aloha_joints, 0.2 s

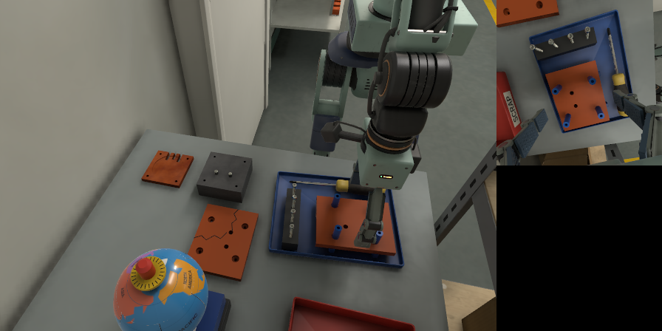R joints 21 44 13 99 -15 38 91, 537 -102 72, 1 -1 -100, -100 1 -1, 128. Torso joints 397. Base. Camera 902 -241 589, -65 -12 -75, -14 99 -3
[0.361, 0.775, 0.223, 1.722, -0.264, 0.663, 1.591, 0.93, 0.397, 0.000, 0.000, 0.000]

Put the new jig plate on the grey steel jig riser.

[0.369, 0.794, 0.226, 1.719, -0.265, 0.644, 1.577, 0.93, 0.397, 0.000, 0.000, 0.000]
